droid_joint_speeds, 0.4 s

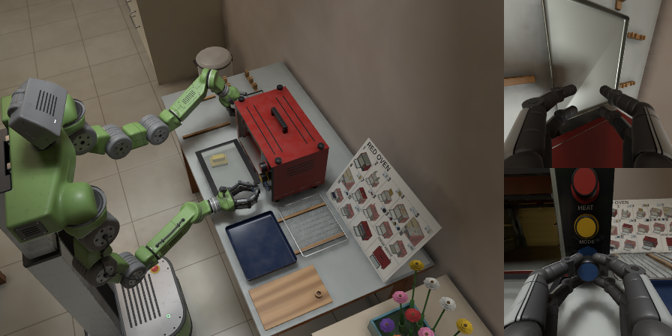R joints -27 -18 33 81 93 31 -20, 628 -45 76, 100 1 0, 1 -100 0, 12, tips 19 -13 145, 18 14 145, -18 13 145, -18 -13 145. L joints 20 43 17 52 161 98 -49, 753 396 86, 53 0 -85, 85 0 53, 34, tips 18 25 147, 18 -25 146, -18 -24 146, -18 24 147. Torso joints 578. Base. Camera 296 -1008 1442, 21 60 -77, 93 -37 -5

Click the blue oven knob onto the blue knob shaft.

[0.07, 0.20, -0.05, -0.16, -0.02, -0.09, 0.06, 1.00, 0.000, 0.000, 0.000, 0.000, 0.000, 0.000, 0.000, 0.000, 0.000, 0.000, 0.000, 0.000, 0.00, 0.00, 0.00, 0.01, 0.00, 0.00, 0.00, 0.74, 0.000, 0.000, 0.000, 0.000, 0.000, 0.000, 0.000, 0.000, 0.000, 0.000, 0.000, 0.000, 0.000, 0.000, 0.000, 0.000]
